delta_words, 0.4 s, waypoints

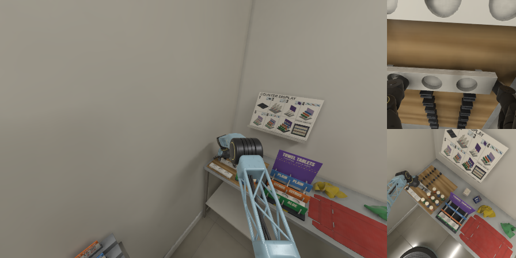R 305 816 925, 25 95 20, -72 4 69, 142, tips 0 -86 176, 30 114 166, 0 79 180, -30 107 171. Base. Camera 854, 0 46 89, 100 0 0

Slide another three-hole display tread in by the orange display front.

R left 2 up 32 away 7 tipleft 1 close 15t500512504i500491507m500484503r500501498 B500500500
